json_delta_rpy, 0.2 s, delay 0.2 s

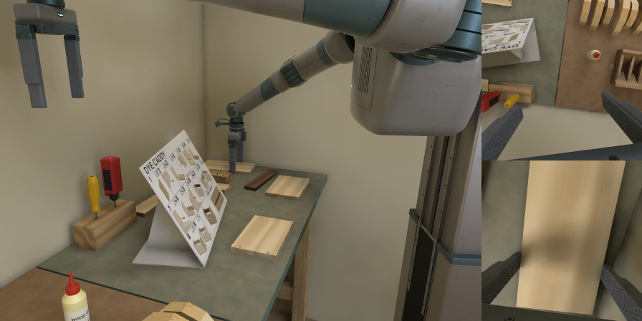R 461 -791 19, 0 -3 -100, -16 -99 3, 128. L 736 91 443, 0 0 -100, 0 100 0, 128. Base. Camera 318 790 538, 7 -95 -30, -100 -8 0

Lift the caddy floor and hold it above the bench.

{"right": {"position": {"x": 0.1, "y": -0.1, "z": -0.4}}}
